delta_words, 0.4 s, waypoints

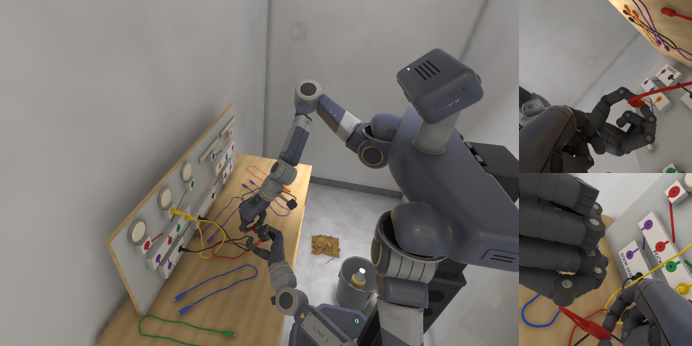R -9 735 665, -3 100 8, -87 1 -49, 0, tips 17 35 106, 20 57 107, 6 45 63, -10 42 56, -22 42 51. L -9 661 586, -82 -19 54, -55 0 -84, 11, tips 17 -29 106, 18 -66 108, 7 -43 74, -10 -40 66, -21 -39 59. Base. Camera 878, 1 59 80, 100 -2 0

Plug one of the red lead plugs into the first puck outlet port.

R left 23 up 38 near 52 tipnear 1 ccw 22 open 1t502507497i500493496m500500500r500500500l501499500 L right 0 tipaway 0 close 1t500500500i500500500m500500500r500500500l500500500 B500500500
